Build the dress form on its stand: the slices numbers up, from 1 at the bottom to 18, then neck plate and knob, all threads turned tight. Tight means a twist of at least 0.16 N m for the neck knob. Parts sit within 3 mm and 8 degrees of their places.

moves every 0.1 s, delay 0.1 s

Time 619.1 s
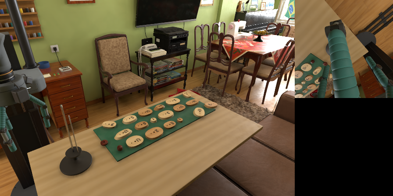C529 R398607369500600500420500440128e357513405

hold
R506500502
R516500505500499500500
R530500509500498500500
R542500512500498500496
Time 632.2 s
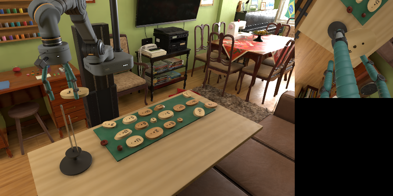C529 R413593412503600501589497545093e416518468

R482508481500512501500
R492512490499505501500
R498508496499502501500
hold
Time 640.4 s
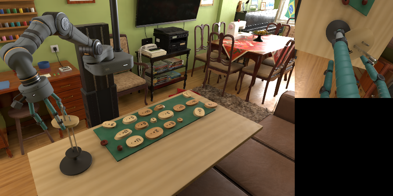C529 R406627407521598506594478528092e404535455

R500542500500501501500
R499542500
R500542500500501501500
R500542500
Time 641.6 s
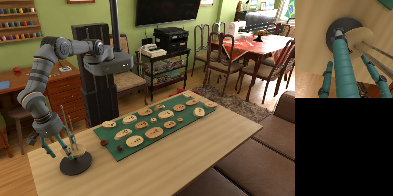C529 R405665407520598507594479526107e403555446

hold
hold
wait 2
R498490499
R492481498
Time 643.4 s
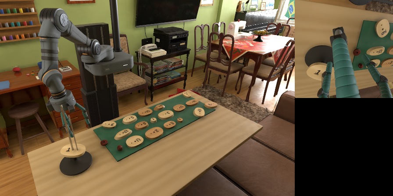C529 R415656441516598509490493599103e407529459

R565503500495459497500
R565504500494459496500
R565505501494460496500
R564506502495461496500
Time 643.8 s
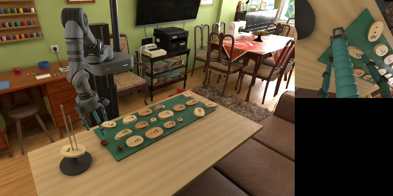C529 R443658443515598510433502574103e430530457

R564506503495460496500
R564506505494459496500
R563506509494460496500
R562506513495460495500
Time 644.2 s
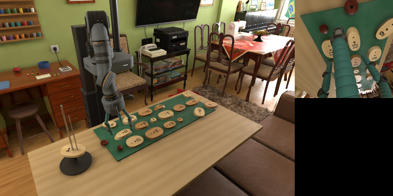C529 R471661447513599511403510521103e452533459

R561506516495459495500
R559506519495459495500
R558506522495460495500
R555507523496462495497
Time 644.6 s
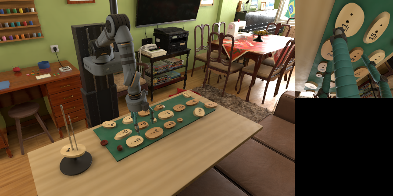C529 R497664456512598512410516459103e472537466

R545511519497468496500
R534516514497475497500
R520519507498486497500
R508518502499495498500
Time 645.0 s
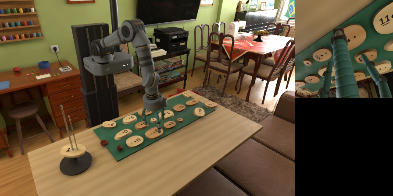C529 R512670464511598513434517427100e484544471

R501510499
hold
hold
R500500500500500500500
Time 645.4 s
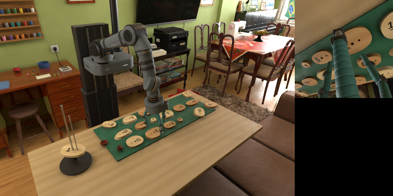C529 R513673464512598513434518427100e485546470

hold
hold
R499506502
R498513503
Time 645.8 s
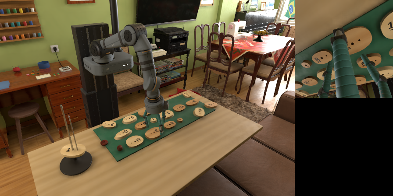C529 R513674464512598513434518427100e485547470

R499515502
R500513500500500500481
R500508499
R500503500
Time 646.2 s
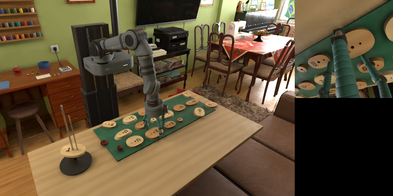C529 R512679465511598513434518427095e486552470

R500501500
hold
hold
hold
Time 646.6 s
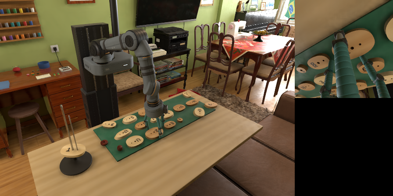C529 R512679465512598513434518427090e486552470

hold
hold
R500499500
R500496500
R500487500
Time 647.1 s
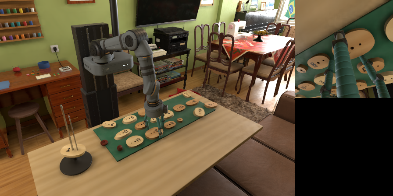C529 R512679465512598513434518427089e486551470

R500479500
R500476501
R499479501
R500488500
